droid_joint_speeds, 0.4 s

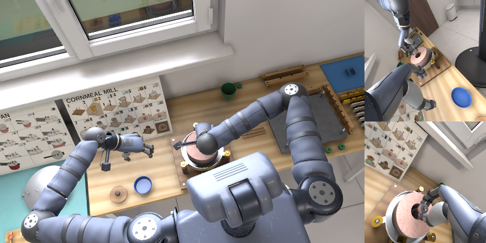R joints 88 15 -106 119 46 -92 116, 440 7 184, 0 1 -100, 99 -12 0, 19, tips 15 29 124, 24 63 126, 6 64 125, -10 41 57, -21 41 52. L joints 70 73 -78 111 114 -64 -62, 422 260 212, 0 0 -100, 0 100 0, 70, tips 15 -4 125, 23 -90 126, 7 -89 126, -10 -40 66, -21 -39 60. Torso joints 751. Base. Camera -73 90 1307, 48 -2 -88, -21 -97 -9

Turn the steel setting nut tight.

[-0.06, -0.22, 0.16, -0.24, 0.33, -0.49, 0.61, 0.94, -0.004, -0.046, 0.015, 0.004, 0.022, 0.008, 0.001, 0.026, 0.011, 0.000, 0.000, 0.000, 0.000, 0.000, 0.000, 0.03, 0.01, 0.04, 0.02, 0.01, -0.04, 0.04, 0.27, 0.000, 0.000, 0.000, 0.000, 0.000, 0.000, 0.000, 0.000, 0.000, 0.000, 0.000, 0.000, 0.000, 0.000, 0.000, -0.021, 0.000, 0.000, 0.000]
